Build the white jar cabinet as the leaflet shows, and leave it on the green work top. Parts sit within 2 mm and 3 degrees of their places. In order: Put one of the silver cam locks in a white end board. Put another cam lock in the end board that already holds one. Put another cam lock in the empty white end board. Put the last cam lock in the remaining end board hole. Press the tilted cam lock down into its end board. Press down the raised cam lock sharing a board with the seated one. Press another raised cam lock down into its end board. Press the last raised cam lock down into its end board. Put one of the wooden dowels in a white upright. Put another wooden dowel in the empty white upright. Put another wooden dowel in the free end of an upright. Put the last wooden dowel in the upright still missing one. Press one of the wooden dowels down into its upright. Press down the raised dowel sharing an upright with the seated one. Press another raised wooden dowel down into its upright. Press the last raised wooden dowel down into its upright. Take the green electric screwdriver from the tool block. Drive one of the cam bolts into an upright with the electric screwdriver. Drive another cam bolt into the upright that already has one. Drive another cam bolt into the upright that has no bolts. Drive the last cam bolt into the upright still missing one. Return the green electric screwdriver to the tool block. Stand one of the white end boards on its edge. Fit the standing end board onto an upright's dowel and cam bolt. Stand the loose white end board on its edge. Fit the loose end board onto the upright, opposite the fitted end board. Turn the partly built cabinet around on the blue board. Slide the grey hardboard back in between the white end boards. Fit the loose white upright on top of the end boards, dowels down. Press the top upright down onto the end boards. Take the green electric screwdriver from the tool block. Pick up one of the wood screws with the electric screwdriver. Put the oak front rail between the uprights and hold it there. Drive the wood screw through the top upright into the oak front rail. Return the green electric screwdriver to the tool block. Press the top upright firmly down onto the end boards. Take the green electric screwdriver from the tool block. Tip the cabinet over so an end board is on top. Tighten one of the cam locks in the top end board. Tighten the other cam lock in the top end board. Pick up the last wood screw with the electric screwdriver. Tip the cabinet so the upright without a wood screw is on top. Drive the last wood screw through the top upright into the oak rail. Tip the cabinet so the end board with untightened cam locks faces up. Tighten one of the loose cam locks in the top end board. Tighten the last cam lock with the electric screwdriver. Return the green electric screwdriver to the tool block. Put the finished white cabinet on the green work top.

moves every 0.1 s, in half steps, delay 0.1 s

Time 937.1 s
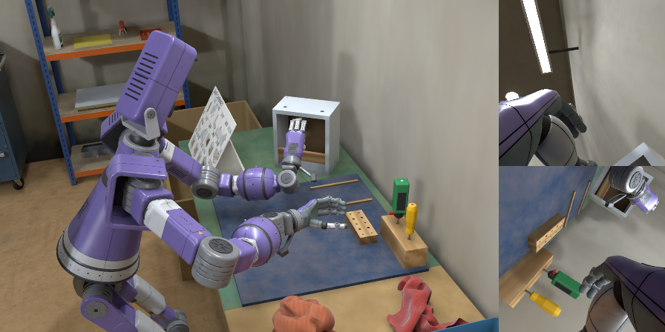C529 R554735588599509489511506599064t515507625i521586625m504586625r488587621e471704507 L536724713525501597499600500042t515482624i521425625m504425625r488424621e448752677

done
